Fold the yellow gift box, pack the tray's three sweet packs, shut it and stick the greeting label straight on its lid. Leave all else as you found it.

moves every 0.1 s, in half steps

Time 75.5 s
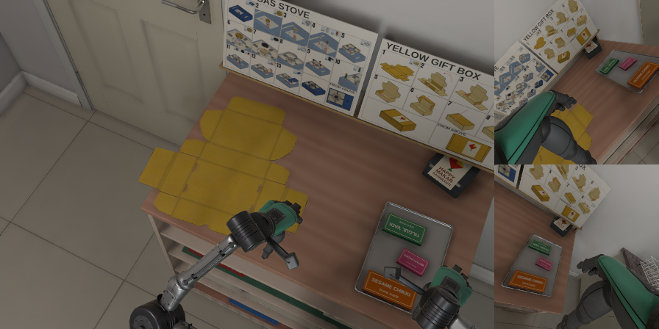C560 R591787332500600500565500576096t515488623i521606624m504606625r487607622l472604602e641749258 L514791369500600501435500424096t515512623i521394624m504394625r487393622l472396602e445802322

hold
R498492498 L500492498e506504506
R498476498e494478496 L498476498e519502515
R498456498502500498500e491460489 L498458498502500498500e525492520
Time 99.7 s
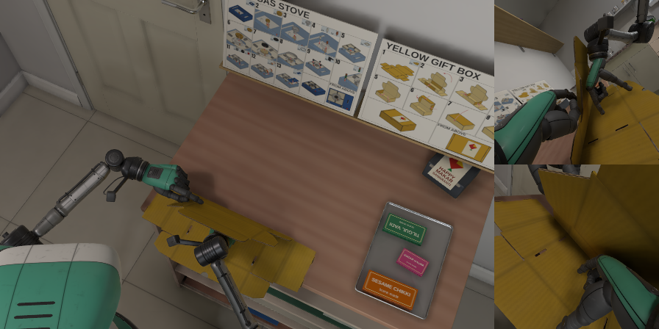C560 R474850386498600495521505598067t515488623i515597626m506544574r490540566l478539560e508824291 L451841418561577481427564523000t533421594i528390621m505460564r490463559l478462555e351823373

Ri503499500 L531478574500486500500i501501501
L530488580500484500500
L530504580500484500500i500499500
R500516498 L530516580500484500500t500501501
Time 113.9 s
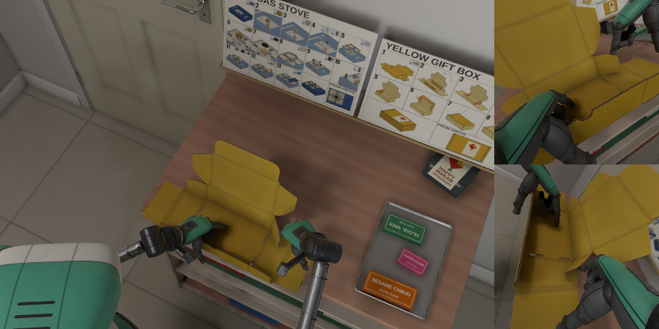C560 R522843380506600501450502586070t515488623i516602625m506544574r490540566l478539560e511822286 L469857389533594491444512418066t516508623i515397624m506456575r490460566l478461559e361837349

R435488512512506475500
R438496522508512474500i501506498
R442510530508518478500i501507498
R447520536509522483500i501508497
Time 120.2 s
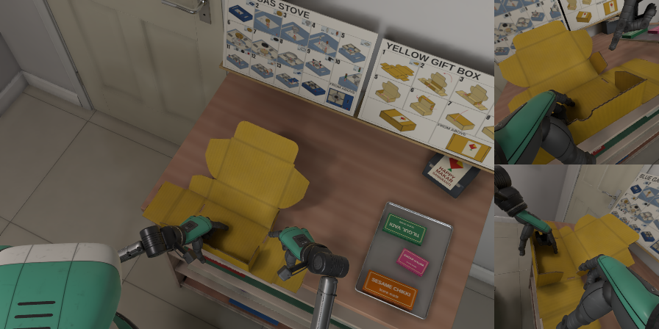C560 R515832372470595503467487594071t515488623i515604624m506544574r490540566l478539560e517817274 L469857389533594491444512418065t516507623i515397624m506456575r490460566l478461559e361837349

R546506479521530514500
R546508479521530515500 Li498512502
R546508477521530515500
R544510475519530513500
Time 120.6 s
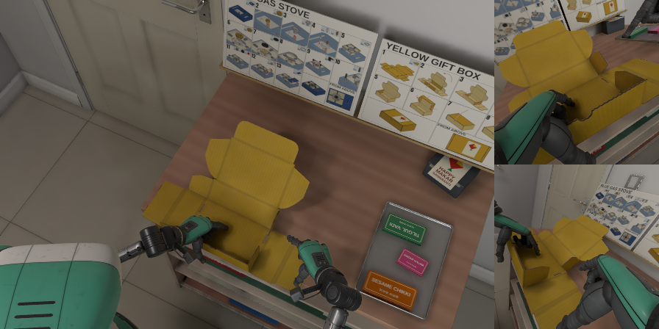C560 R524833368464590525490470595071t515488623i515604624m506544574r490540566l478539560e510821263 L469857389533594491444512418065t516507623i515397624m506456575r490460566l478461559e361837349

R542514475519530513500
R540518477521530514500
R538524479521530514500
R531528482519530513500
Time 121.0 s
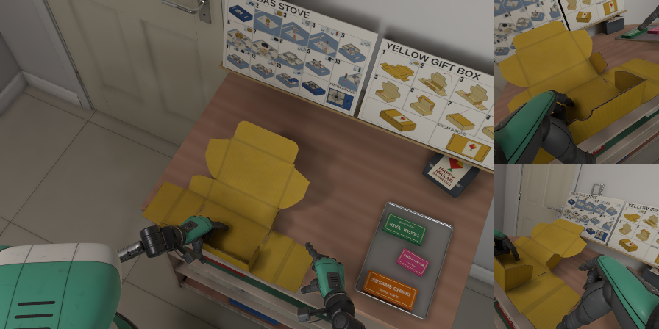C560 R533836364463581546514456589071t515488623i515604624m506544574r490540566l478539560e499827257 L469857389533594491443512418065t516507623i515397624m506456575r490460566l478461559e361837349

R523532486519530513500
R517534489521530514500
R513536491521530514500
R511538493519528513500
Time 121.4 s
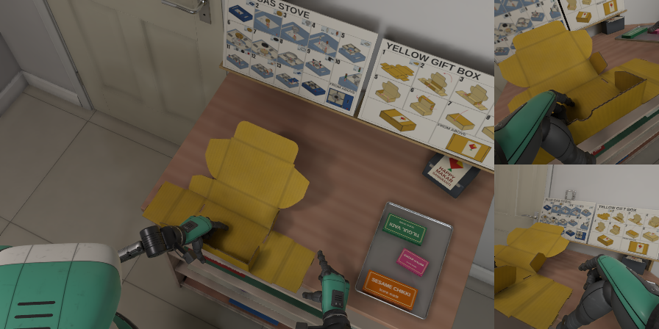C560 R537842361468569564536446576071t515488623i515604624m506544574r490540566l478539560e485833256 L469857389533594491443512418065t516507623i515397624m506456575r490460566l478461559e361837349

R506538494515522511500
R504538500
R491532509
R468518522
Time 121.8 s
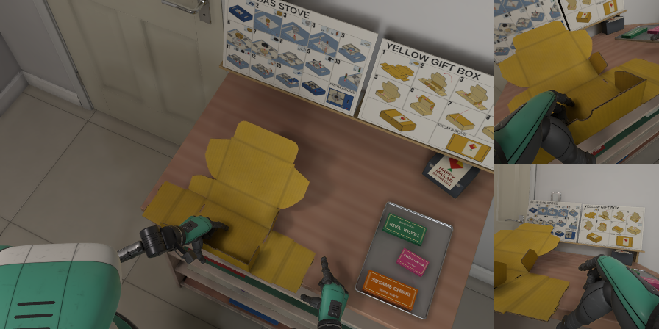C560 R537849361471563572546443568071t515488623i515604624m506544574r490540566l478539560e477835259 L469857389533594491443512418065t516507623i515397624m506456575r490460566l478461559e361837349

R460502527498500504500e488500493
R476490524491496515500
R499484520484494527500
R509484521484492531500
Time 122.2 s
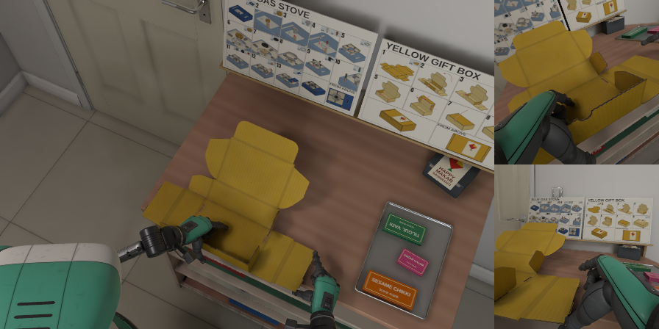C560 R532848365463564568549452572072t512487622i515604624m506544574r490540566l478539560e480834258 L469857389533594491443512418065t516507623i515397624m506456575r490460566l478461559e361837349

R512486525484494533500t504501501
R514488529482494533500 Lt501500500i500511503
R514488531482494531500t503502501
R514490535482494531500
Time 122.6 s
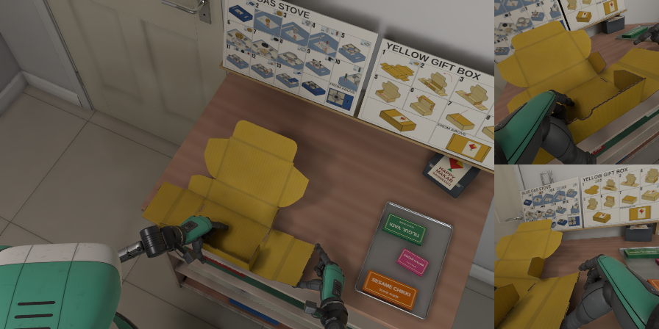C560 R534845370446561558554472579073t515486622i515604624m506544574r490540566l478539560e492832262 L469857389533594492444512418066t517507623i515396624m506456575r490460566l478461559e361837349

R513490539482494531500t502503501
R515492543482494531500
R515492547482496531500t501502501 L496520500
R514494551482496531500
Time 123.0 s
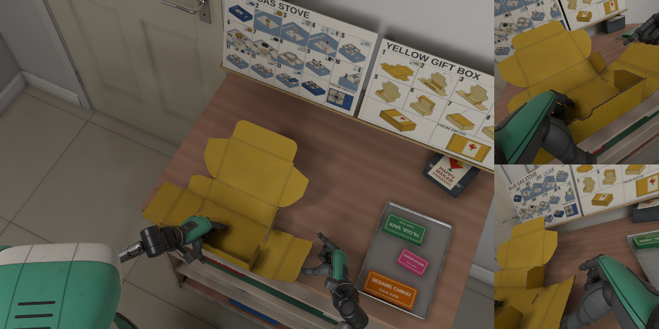C560 R536843378430553548554495584071t516488623i515604624m506544574r490540566l478539560e502828272 L469857389533594492444512418066t517507623i515396624m506456575r490460566l478461559e361837349

R514494553482494529500
R514496557482494529500
R506494557482494529500t502500500
R487490545478492525500
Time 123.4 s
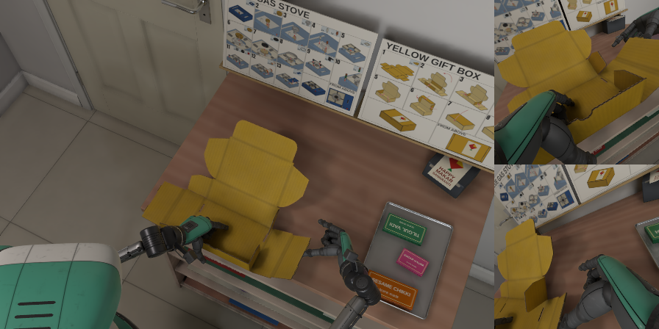C560 R538842389418542538548516586070t515489623i515604624m506544574r490540566l478539560e510823286 L469857389533594492444512418066t517507623i515397624m506456575r490460566l478461559e361837349

R470488534477490520500
R464486530475490520500
R464488532475490520500
R466490534475490520500
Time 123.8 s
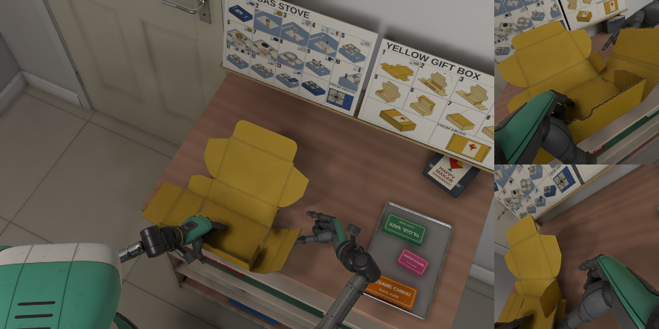C560 R530839395409534525537537585071t515488623i515604624m506544574r490540566l478539560e513818296 L469857389533594492444512418066t517507623i515397624m506456575r490460566l478461559e361837349

R464490534477492518500
R460490531481496515500t503501501
R456492529485502511500
R456492529487504509500t502501500
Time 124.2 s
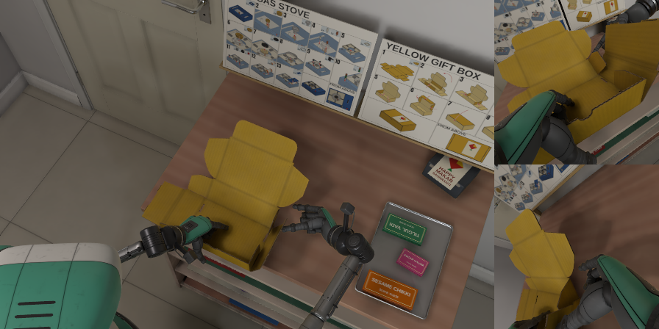C560 R522836401405526517529553580071t516487623i515604624m506544574r490540566l478539560e513816303 L469857389533594492444512418066t517507623i515397624m506456575r490460566l478461559e361837349

R460492521492506503500
R466490502503510492500t500501500
R469488484511516481500
R472484476518518477500t499500500
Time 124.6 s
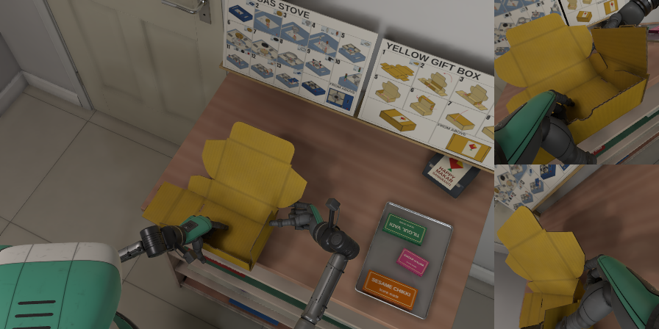C560 R515834402408530524537551577070t517489623i515605624m506544574r490540566l478539560e510820297 L469857389533594492444512418065t517507623i515397624m506456575r490460566l478461559e361837349

R473486478518518475500
R471488480518518475500
R471488482520518475500t499499500i500502500
R469492482524516478500
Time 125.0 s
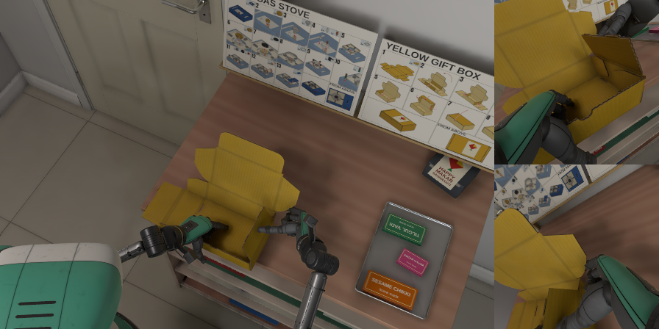C560 R510832398419542541555534576071t516489623i514606623m506544574r490540566l478539560e506826282 L469857389533594492444512418066t517507623i515397624m506456575r490460566l478461559e361837349

R469498482526514478500i502501500 Li501512503
R469502482526512478500t499499499
R469506484526512478500t498499499i503498501
R469516486525508480500t497499499i504496502
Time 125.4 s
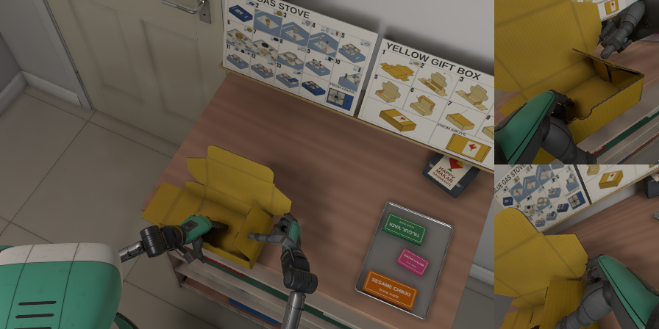C560 R506832394430544556567512574073t518489623i513609622m506544574r490540566l478539560e498831271 L469857389533594492444513418066t517507623i514396624m506456575r490460566l478461559e361837349

R469526488525504486500t496498499i504495502
R475532490524496494500t495498499i504495503
R484532495520492497500t495499499e496496478 Li502512503
R494524500512492499500i502496502 Li502513503
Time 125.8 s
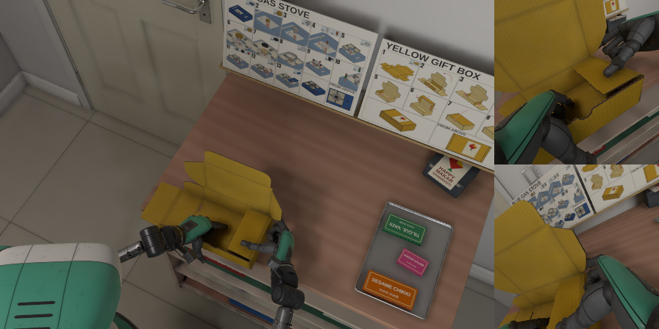C560 R502837392432538563567497574071t517489623i517607623m506544574r490540566l478539560e492832264 L469857389533594492444512418066t517507623i514396624m506456575r490460566l478461559e361837349

Rt495500499i501495502 Li502513503
Rt496501499
R498506502t496503500i500496501 Li503512503
Rt496503501
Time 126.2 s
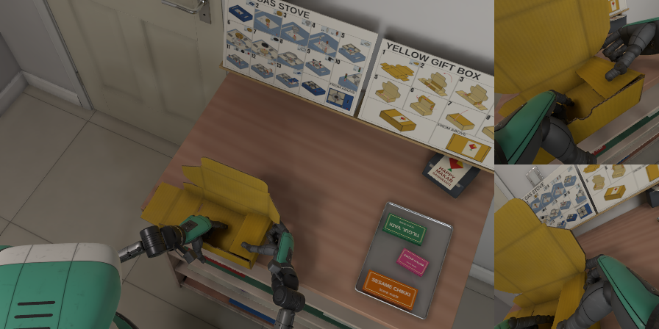C560 R502837392432537563566495575069t516490622i517604624m506544574r490540566l478539560e492832263 L469857389533594492444512418066t517507623i515396624m506456575r490460566l478461559e361837349

Rt496504501i499498500 L498520496494502506500
hold
Ri499499500 Li502513503
Rt497502500
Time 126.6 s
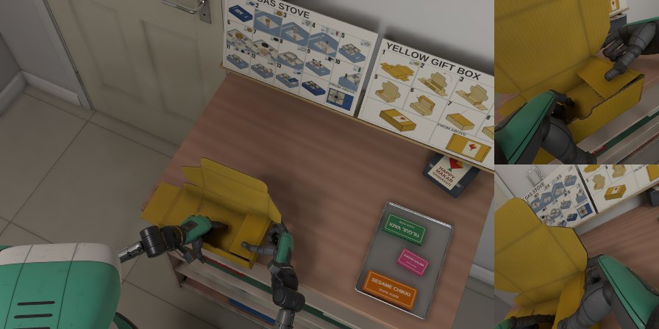C560 R502837392431537563566495575067t515492623i516604624m506544574r490540566l478539560e492832263 L469857389532594492444512418066t517507623i515396624m506456575r490460566l478461559e361837349

Ri500497501
Ri500495501
Ri500494502 L500508498494504504500
Ri500493502 L502470500494506498500
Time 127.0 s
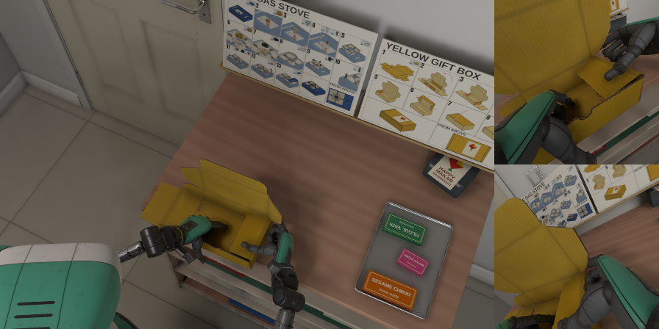C560 R502837392431537563566495575066t515492623i515603624m506544574r490540566l478539560e492832263 L469857389532594492444512418065t517507623i516397624m506456575r490460566l478461559e361837349

Ri500493502 L510430503495508492500e510492529
Rt497501500i500493502 L524402504499506492500t499502500i499498500e529484546
Ri500493502 L542414497498504496500t498504500i498489498e543474567
Ri500493501 L573450481t498504500i498488497e557466574
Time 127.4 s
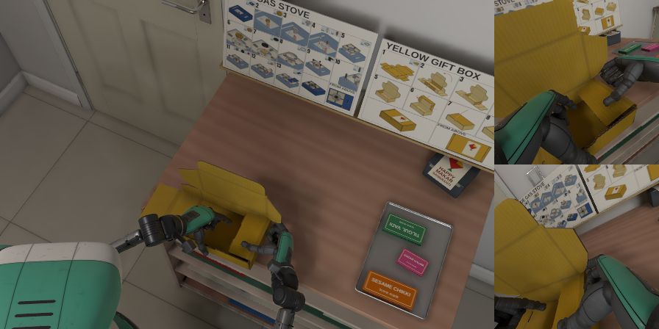C560 R501837392431537563566495575064t516492623i516598626m506544574r490540566l478539560e492832263 L474841389537592489442514420065t516510623i516402626m506456575r490460566l478461559e367834358

Ri500495501 L582492474498502502500e554464566
L554520478494502504500t500501500e529472546
L517532489488500503500e500482530
L496536496486500503500i500499500
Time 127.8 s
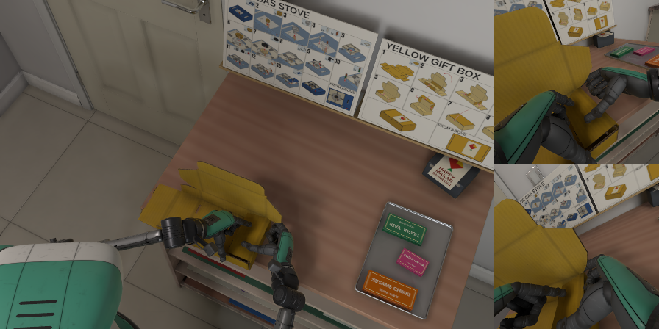C560 R502838392431537563566495575063t516492623i516597626m506544574r490540566l478539560e492832263 L485842385535593485441509420072t515512623i515395624m506456575r490460566l478461559e373828368

R500504502498498502500 L496536498488500503500
R500504506491494509500 L498540494
R499504510487490517500t501497500 L505542492
R499506512483488521500t502495500 L513542489
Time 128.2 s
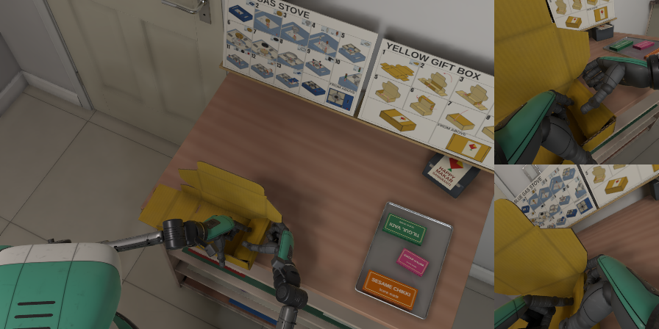C560 R501838393427535559563502577063t513492623i516596626m506544574r490540566l478539560e495831266 L485848384534592480441504419075t516515622i515393623m506456575r490460566l478461559e372829367

R499506512483486521500i499497500 L521538489t499496501i500502501
R501506512483486521500 L525530488t498495502
R501506512485488521500i498499500 L527524488
R499506508489492513500 L529516488t499495502
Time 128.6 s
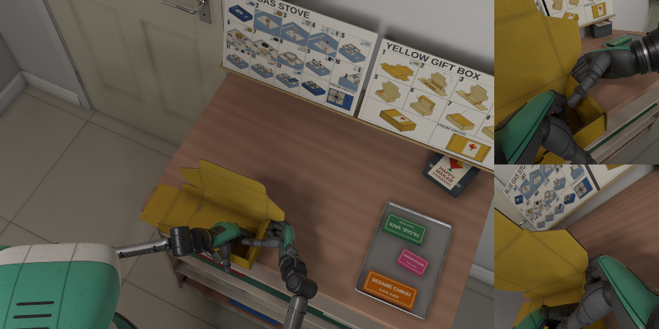C560 R501838394418530548555519582067t515488623i516596626m506544573r490540566l478539560e499830272 L489853382534592481442504419072t515512623i512393623m506456575r490460566l478461559e376830365

Ri498498500 L529506488
Ri498496501 L529502484i505503502
L529500486i506504502
L523498488i507504502
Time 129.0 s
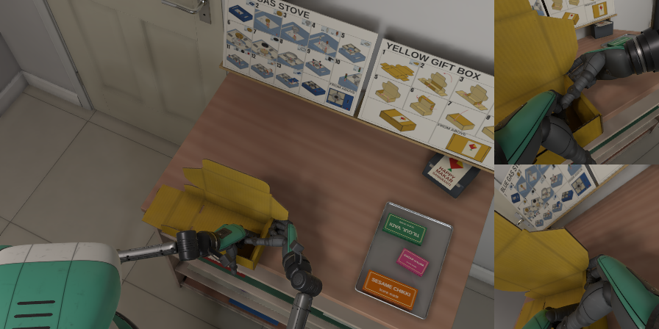C560 R502838395416529547553522582068t515488623i515599626m506544572r490540566l478539560e501829273 L492853380534592482443505418073t514512623i510393622m506456575r490460566l478461559e379830363

Ri499494501m499500503 L515500491i508505503
Rm499500504
R486506501502498500500 Lt501498501i509505503
R488510501512498495500m500500505 L506500494498506500500i510505503
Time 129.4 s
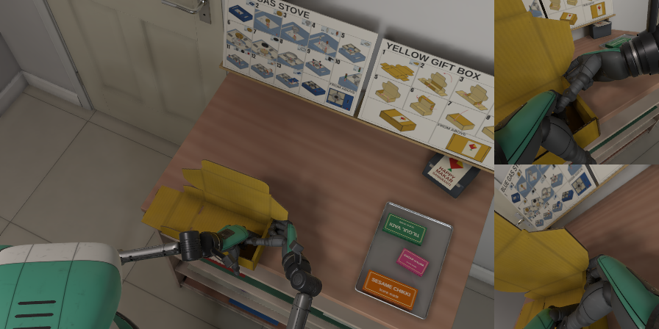C560 R502838395416529547553521582067t515488623i516597626m506544572r490540566l478539560e500829273 L494853380534592481443504418072t515512623i512394623m506456575r490460566l478461559e380829363

R488514499521500489500
R488518497527500488500m500500506 Li509505502
R486520497527498488500i499497500
R486520499527498488500i499497501m500500507
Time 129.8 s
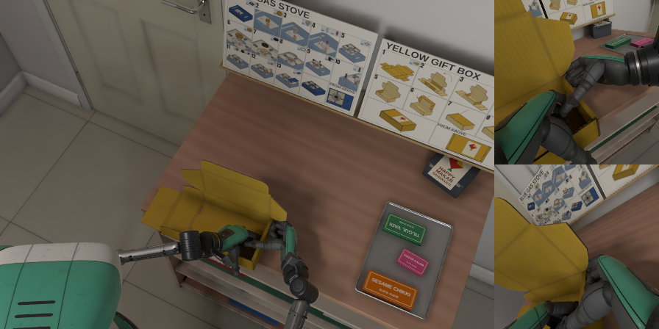C560 R502839394419528551554502584067t517487623i515596626m506543572r490540566l478539560e495832272 L493853380534592481443504418071t516512623i514394623m506456575r490460566l478461559e380829363

R486522501525500490500
R486522501517500493500
Rt489500500i501496501 Li509505503
R486520503i502497500m500501506
